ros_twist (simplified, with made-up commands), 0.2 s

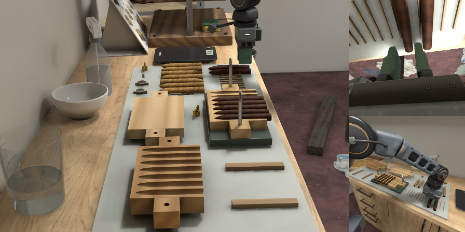R 302 -463 68, 0 0 -100, -32 -95 0, 28. Base. Camera 987 962 557, -28 -88 -40, -95 32 -3

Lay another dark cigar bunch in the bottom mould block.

twist: {linear: {x: -0.002, y: -0.005, z: -0.026}, angular: {x: 0.00, y: 0.00, z: 0.00}}
gripper: {position: 0.028}
cmd_vel: {linear: {x: 0.000, y: 0.000}, angular: {z: 0.00}}
